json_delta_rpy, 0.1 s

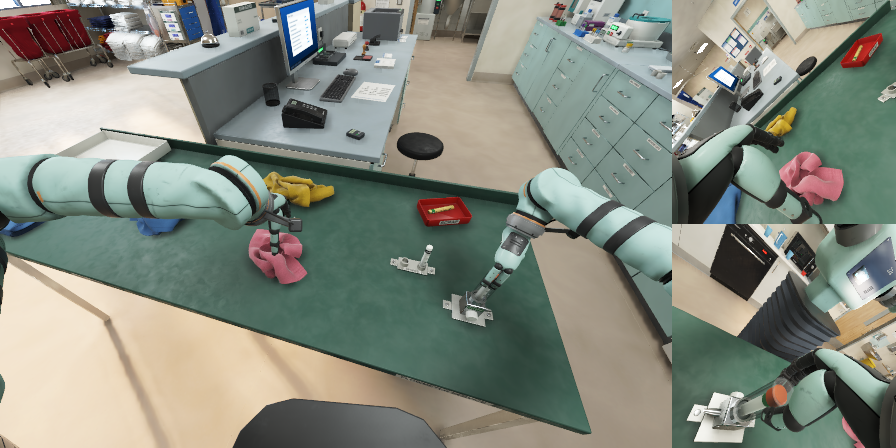R 417 -316 161, 0 0 -100, -77 64 0, 30, tips 13 16 105, 18 59 106, 4 60 105. L 429 144 267, 0 0 -100, -100 0 0, 81, tips 13 10 103, 18 -89 104, 3 -89 105. Base. Camera 100 6 641, 69 5 -72, 7 -100 0

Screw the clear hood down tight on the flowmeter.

{"right": {"rotation": {"roll": 0.1, "pitch": 0.0, "yaw": -9.6}, "grip": 0.37, "middle": {"middle_x": 0.0, "middle_y": -1.3, "middle_z": 0.5}}}
